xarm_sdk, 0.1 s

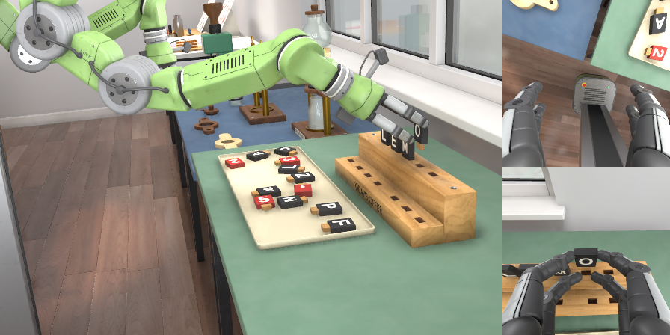R 638 -476 159, 78 -19 -59, -21 -98 3, 32, tips 18 -24 147, 18 24 147, -18 14 144, -18 -15 144. L 346 169 147, 6 -5 -100, 10 -99 5, 126, tips 18 74 147, 18 -74 147, -18 -74 147, -18 74 147. Base. Camera -14 -1406 460, 33 89 -31, 93 -36 -8
right.set_servo_cartesian([638.1, -475.9, 158.7, 176.7, -53.7, -9.7])
right.set_gripper_position(212)
right.move_thumb(18.5, -23.6, 147.1)
right.move_index(18.4, 23.9, 146.9)
right.move_middle(-18.4, 14.2, 144.4)
right.move_ring(-18.4, -14.6, 144.4)
left.set_servo_cartesian([346.1, 168.7, 147.0, 177.0, -3.0, 5.7])
left.set_gripper_position(850)
left.move_thumb(18.4, 74.0, 146.6)
left.move_index(18.4, -74.1, 146.5)
left.move_middle(-18.4, -74.1, 146.5)
left.move_ring(-18.4, 74.1, 146.5)
base.move(0.0, 0.0, 0.0)

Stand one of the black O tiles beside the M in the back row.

right.set_servo_cartesian([637.6, -475.8, 141.6, 177.1, -54.4, -9.8])
right.set_gripper_position(108)
right.move_thumb(18.8, -16.7, 145.4)
right.move_index(19.4, 13.8, 144.6)
right.move_middle(-18.4, 14.8, 144.6)
right.move_ring(-18.4, -15.2, 144.6)
left.set_servo_cartesian([345.8, 168.8, 147.1, 176.9, -3.0, 5.7])
base.move(0.1, 0.0, 0.0)
